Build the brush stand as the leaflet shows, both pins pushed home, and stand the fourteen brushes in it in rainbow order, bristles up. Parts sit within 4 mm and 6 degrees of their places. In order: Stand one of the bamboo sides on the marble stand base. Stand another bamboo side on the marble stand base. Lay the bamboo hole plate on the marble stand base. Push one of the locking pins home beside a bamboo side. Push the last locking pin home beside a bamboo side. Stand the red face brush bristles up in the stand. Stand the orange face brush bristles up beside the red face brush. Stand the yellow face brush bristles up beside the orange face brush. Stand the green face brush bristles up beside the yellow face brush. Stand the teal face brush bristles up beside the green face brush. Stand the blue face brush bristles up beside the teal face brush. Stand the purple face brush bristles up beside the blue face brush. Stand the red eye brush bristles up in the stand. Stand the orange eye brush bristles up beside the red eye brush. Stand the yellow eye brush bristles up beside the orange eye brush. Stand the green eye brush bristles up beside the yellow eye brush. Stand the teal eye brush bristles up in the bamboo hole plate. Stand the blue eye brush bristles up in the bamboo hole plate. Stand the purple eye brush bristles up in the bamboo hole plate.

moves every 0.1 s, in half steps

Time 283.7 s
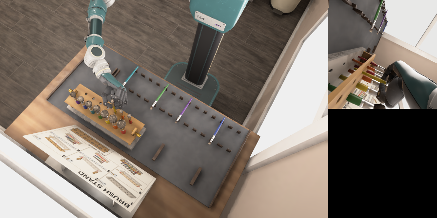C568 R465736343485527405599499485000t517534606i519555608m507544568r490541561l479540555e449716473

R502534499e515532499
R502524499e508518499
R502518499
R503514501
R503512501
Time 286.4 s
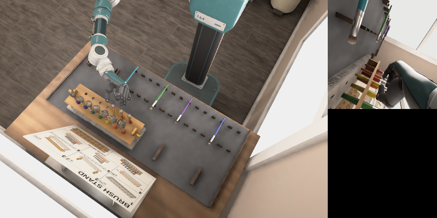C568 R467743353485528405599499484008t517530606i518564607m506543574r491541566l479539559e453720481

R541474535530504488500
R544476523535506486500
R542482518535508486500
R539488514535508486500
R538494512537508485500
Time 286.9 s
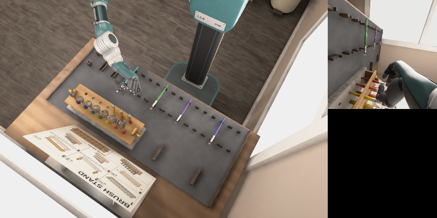C568 R477738360485557419597493477008t517530606i518564607m506543574r491541566l479539559e447704482

R536500507537508485500
R532506502535508486500
R531512498535506486500
R530514496535506486500
R530514494535508486500e497504453
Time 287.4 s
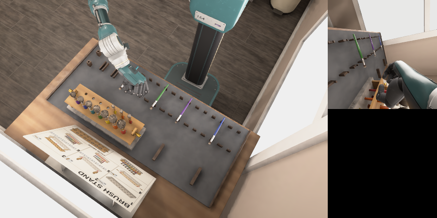C568 R486742361490582443594489468008t517530606i518564607m506543574r491541566l479539559e445705471

R530514494535508486500e498502450
R528514495535508486500
R528516497535506486500
R528516495533506487500
R530518494533508487500
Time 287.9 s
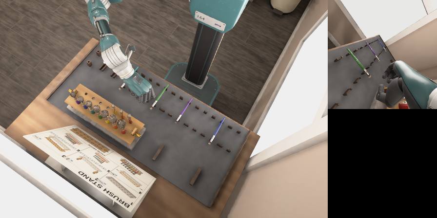C568 R493747360500596473590488458008t517530606i518564607m506543574r491541566l479539559e446707457

R530516494535508486500
R528516495535506486500
R528518495533506487500
R528518495533508487500
R527518497532506487500
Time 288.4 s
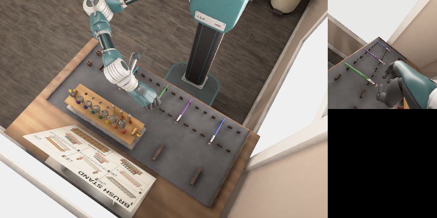C568 R501752360512599505585492449008t517530606i518564607m506543574r491541566l479539559e449710444

R523522501527504491500
R521532506517504494500
R518534509509504497500e505510496
R511528509
R506516504500500500500
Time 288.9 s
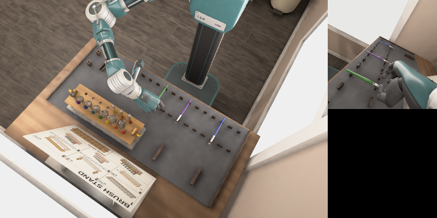C568 R506759362518597519583495445008t517530606i518564607m506543574r491541566l479539559e451712440

hold
R503500501
R503498501500500500500
hold
hold
R511508513
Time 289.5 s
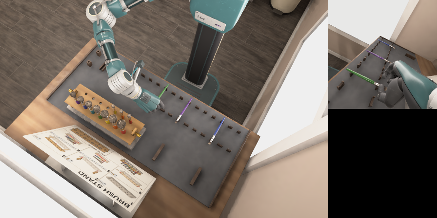C568 R506760362518596519583495445008t517530606i518564607m506543574r491541566l479539559e451713441

R519516525499500498500
R522524528
R519528525
R513526514502500499500
R506518506
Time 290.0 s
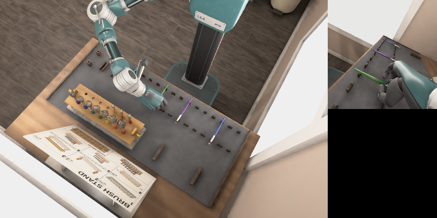C568 R510767368520596519583494445008t517530606i518564607m506543574r491541566l479539559e451716445

R503508501
hold
hold
Rt500504500i500496500
hold
Ri500495500
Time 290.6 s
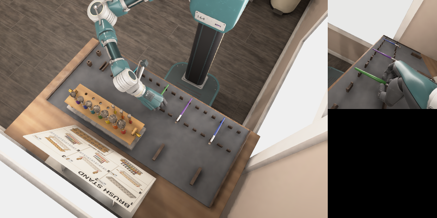C568 R510768368520596519583494445004t517533607i518561608m506543574r491541566l479539559e451716445

Rt501500500i501495500
Rt501497500i501495500
Rt500497500i500495500
Ri500495500
Ri501495500
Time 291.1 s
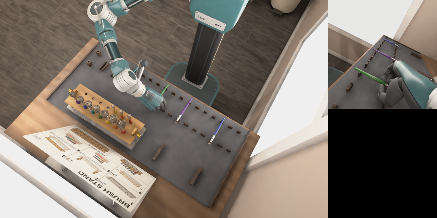C568 R510768368520596519583494445003t517531607i519554608m506543574r491541566l479539559e451716445

Rt500503499i500498499m500500499r499500499l500500499
Rt500504499m500500497r499500497l500500498
Rt500504499i500499499l500500497
Ri500498498m500500497r500500497
Rm500500497r500500497l500501498
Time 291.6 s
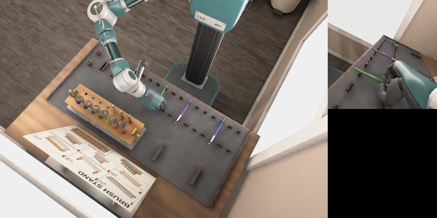C568 R510768368520596519583494445000t517534606i519554608m506544571r490540563l479539557e451716445

Rr500501498
Ri500497499
R503490501
R503472501
R496454499492500503500
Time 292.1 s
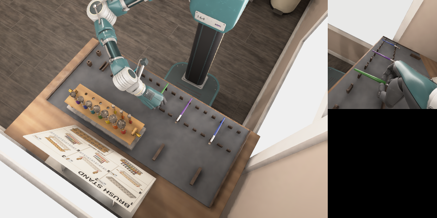C568 R510764368520596519583494445000t517534606i519554608m506544569r490541561l478540555e451715445

R483444499484498508500
R473446501476496510500
R468456500470494512500e482472535
R465464497467494513500
R463466496467494513500
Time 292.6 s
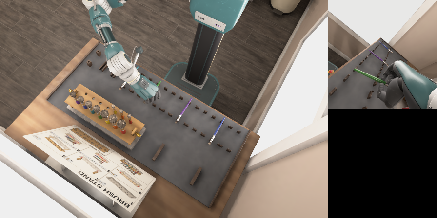C568 R501751366509599494586489451000t517534606i519554608m506544569r490541561l478540555e447709453

R463468498467494513500
R464468500467494513500
R464468500467494513500
R463468498467494513500
R463470498467494513500
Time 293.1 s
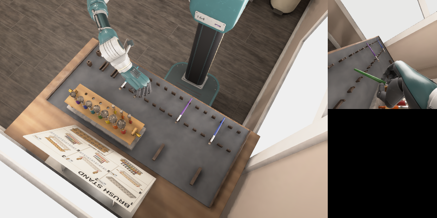C568 R489743364498593463591486460000t517534606i519554608m506544569r490541561l478540555e445705465

R463470498465494514500
R463470498465492514500
R463472498467492513500
R463470496467494513500
R463470496466494512500
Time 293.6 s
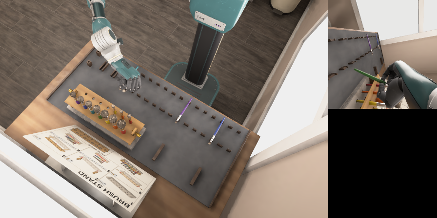C568 R478734362490576436594487470000t517534606i519554608m506544569r490541561l478540555e445702477

R465472495466494512500
R463472496465494514500
R463472496465494514500e506492530
R464472493467494513500
R464476487467494513500
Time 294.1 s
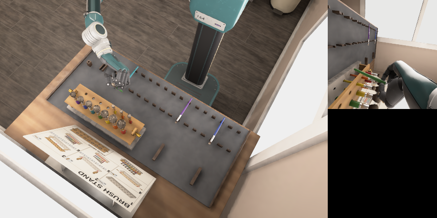C568 R468726360486553416597490478000t517534606i519554608m506544569r490541561l478540555e447700485

R464486476467494513500
R468494467468494513500
R473500463474496511500
R478504467482496508500
R485504474487498504500
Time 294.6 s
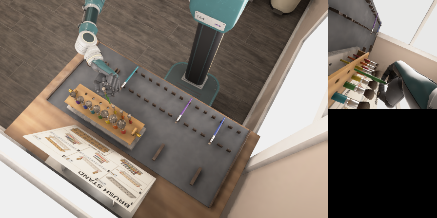C568 R458725351487528405599495485000t517534606i519554608m506544569r490541561l478540555e449711480

R492502482492500503500e502516482
R496500487496500501500e500506487
R497498492
hold
R503498501
R503498501
hold
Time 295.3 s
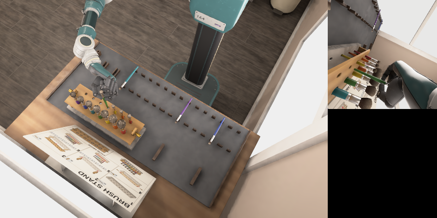C568 R457725349486526404599495485000t517534606i519554608m506544569r490541561l478540555e449713477

hold
R505504503504500505500
R508508504505500509500
R506510504504500507500
R503512503
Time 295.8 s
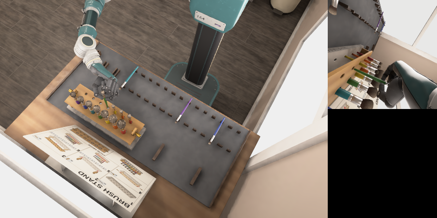C568 R457727349485528405599500485000t517534606i519554608m506544569r490541561l478540555e449712477

R502512499
R502510499
hold
hold
hold
R504510501
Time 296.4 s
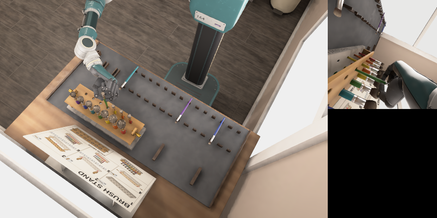C568 R457729349485528405599500485000t517534606i519554608m506544569r490541561l478540555e449713477

R504522501
R502534499
R500540500
R500540500
R502534499e514528497
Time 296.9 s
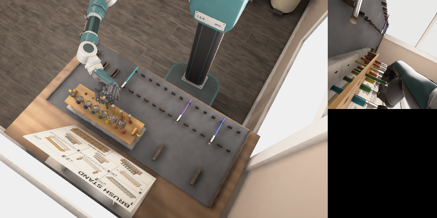C568 R457738349485528405599500485000t517534606i519554608m506544569r490541561l478540555e451718477

R503524501e512524498
R503516501
R503514501
R502514499
R502508499
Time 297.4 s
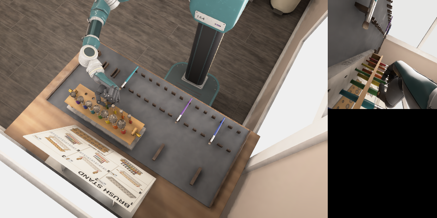C568 R457744349485528405599500485000t517534606i519554608m506544569r490541561l478540555e453722477

hold
hold
R503504501
R503508501
R503510501t500501500i500499500
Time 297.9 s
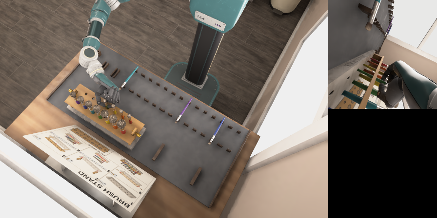C568 R457745349485528405599500485000t517534606i519554608m506544569r490541561l478540555e454723476

R503506501t500499500i500501500
Rt500498500i500501500
R504500499t500498500i500502499
Rt500497500i500502499
Rt500495500i499507499m500500501r500500501l500500501
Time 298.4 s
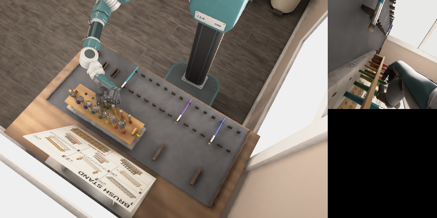C568 R457746349485528405599500485004t517531607i519557608m506544569r490541561l478540555e454724476

Rt500498500i499507500m500500502r500500502l500500502
R503498503t500501500m500499503r500499503l501499503
R504496513m500499503r500499503l501499503
R507494527t500501500i500499500m500500503r500499503e505500526
R508486544t500501500i500499500e510502543
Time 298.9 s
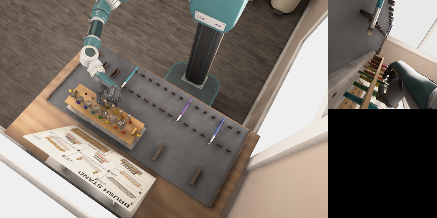C568 R457746351485528405599500485008t517530607i518564608m506543572r490540565l479539559e454723479

R512478555504502499500e505484553
R517472556515504495500m500501501e488448553
R520472548526504489500e477426539
R520476540533506487500
R520480533535508486500
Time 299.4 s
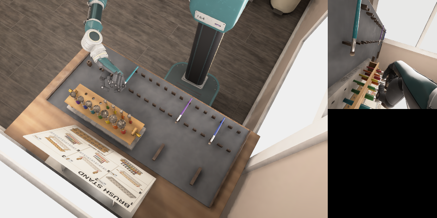C568 R461740365484545412598496481007t517531607i518563608m506544574r490540566l479539559e451709491

R518484530535508486500
R517490526535506486500
R513498521535506486500
R510504518535508486500
R509510514535508486500
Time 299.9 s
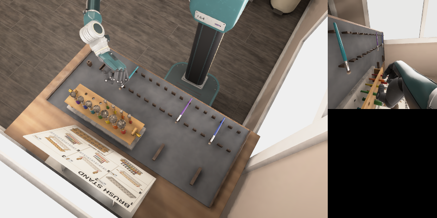C568 R465739372487572432596491472007t517531607i518563608m506544574r490540566l479539559e448701490

R508514510535508486500
R507516508535508486500
R506514511533506487500
R508514510533506487500
R508514510535508486500
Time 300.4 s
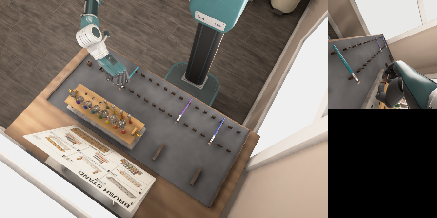C568 R466744376494590456592488464007t517531607i518563608m506544574r490540566l479539559e447704482

R507516508535508486500
R507518508533508487500
R506518511533506487500
R506516511535506486500
R507518508535508486500
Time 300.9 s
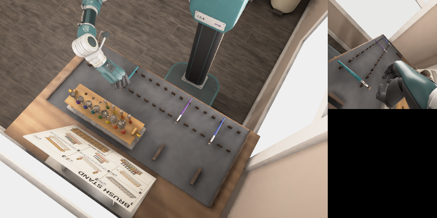C568 R468749380507599490588490453007t517531607i518563608m506544574r490540566l479539559e446708473

R507518508534508488500
R505518509532506489500
R505518509528506488500e500504475
R508528512520504491500
R511536515513502496500
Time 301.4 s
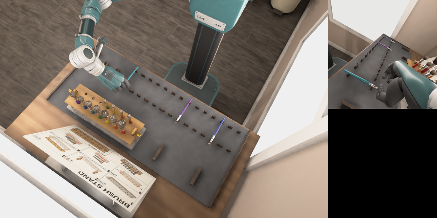C568 R469755383518597516584494446007t517531607i518563608m506544574r490540566l479539559e447710466

R511530513
R507518508
R503508503
hold
hold
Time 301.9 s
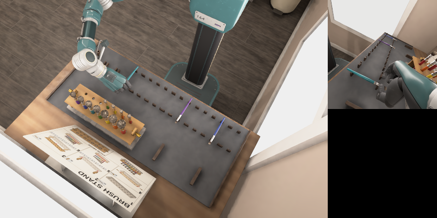C568 R471760385518596519584495446007t517531607i518563608m506544574r490540566l479539559e447712467

hold
hold
R513508513
R521516525499502498500
R522524528
R519526525
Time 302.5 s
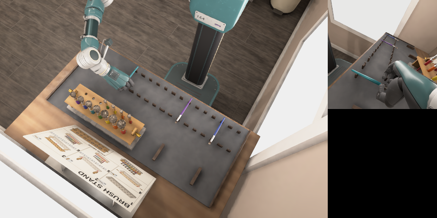C568 R474764390519596518583494445007t517531607i518563608m506544574r490540566l479539559e448712471

R513524514502500499500
R506518506
hold
R503502501
Rt500502500i500497500
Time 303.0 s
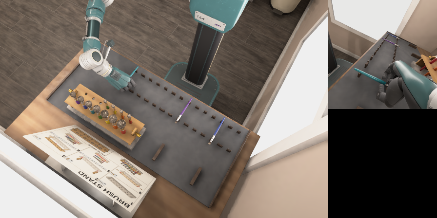C568 R475768391520596519583494445007t517531607i518563608m506544574r490540566l479539559e448713472

Rt500505500i501495500
Ri501495500
Rt500499500i501495500
Ri500495500
Rt500498499i500495500
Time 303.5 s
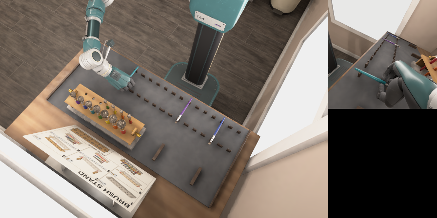C568 R475768391520596519583494445002t517532607i519556608m506544574r490540566l479539559e448713472

Rt500500499i500499499
Rt500504498i500498498m500500498r500501498l500500499
Rt500504499m500500497r500500497l500500498
Rm500500497r500500497l500500497
Rm500500497r500500497
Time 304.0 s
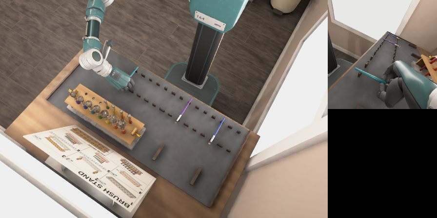C568 R475768391520596519583494445000t517534606i519554607m507544571r490540563l479539557e448713472

Rt500501499m500500497l500501498
Rr500501498
R504496499
R504482499
R502462499496500501500
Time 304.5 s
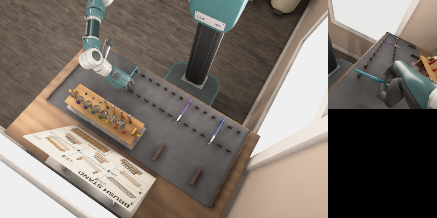C568 R475766391520596519583494445000t518534606i519554607m507544569r490541561l478540555e448712472

R497448497489498506500
R493442492480496509500
R491450486472494512500
R488460483468494513500
R488466483467494513500
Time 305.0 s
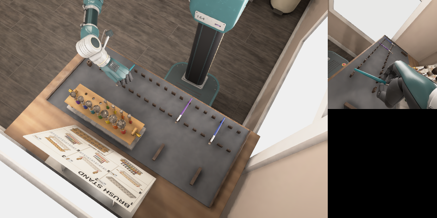C568 R472752387510599497586490450000t517534606i519554607m507544569r490541561l478540555e447707477

R488468483467494513500
R488468483467494513500
R487468481466494512500e499478523
R485468482466494512500
R487468481465496514500
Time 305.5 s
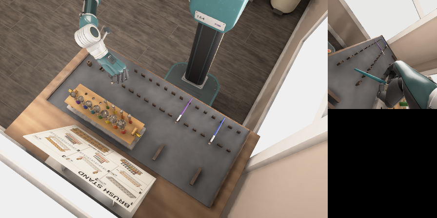C568 R467744380499594466590486459000t517534606i519554607m507544569r490541561l478540555e447702483

R488470483465496514500
R488470483467494513500
R487470481467494513500
R487470479465494514500
R487470481465494514500
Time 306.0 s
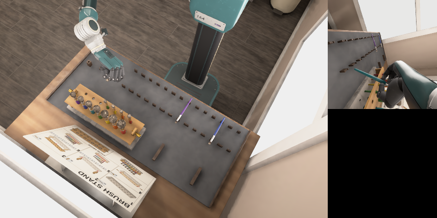C568 R462735374490578438594487468000t517534606i519554607m507544569r490541561l478540555e448699489

R487470481467494513500
R485470482467494513500
R485472480465494514500
R487472479465494514500
R486474477467494513500
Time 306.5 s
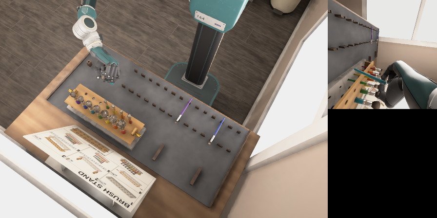C568 R458728368485556418596490476000t517534606i519554607m507544569r490541561l478540555e449700492

R482482470467494513500e505534490
R477490463468496513500e506546479
R476498460472496512500e507554470
R477502463476496510500
R482502470483498506500
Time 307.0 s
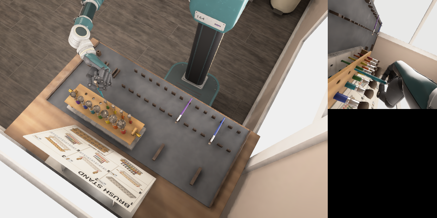C568 R451725358484530406598495482000t517534606i519554607m507544569r490541561l478540555e450712486

R488502477491498503500
R492500484
R497500491499500503500
R499498496
hold
hold
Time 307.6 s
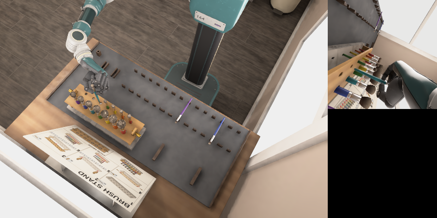C568 R448725354484526405598496483000t517534606i519554607m507544569r490541561l478540555e451716481

hold
hold
R508504499503500503500
R511508501506500506500
R509510501506500504500
R504512501
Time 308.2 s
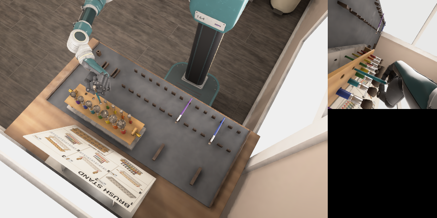C568 R449727354484528405599499483000t517534606i519554607m507544569r490541561l478540555e451715481

R503512501
R503510501
hold
hold
hold
